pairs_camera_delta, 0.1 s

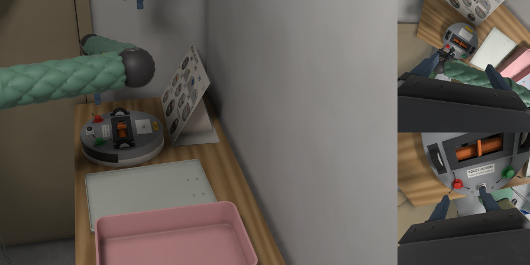R -390 -136 2131, 0 86 50, 18 49 -85, 70. L -229 -456 1924, 0 86 50, 50 44 -75, 110. Camera 1921, 0 -86 -50

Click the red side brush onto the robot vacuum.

R: position x=+5 y=-22 z=-24 rotation rx=+0.0 ry=-0.1 rz=+0.0 | L: position x=+1 y=-1 z=+1 rotation rx=+0.0 ry=+0.0 rz=+0.1
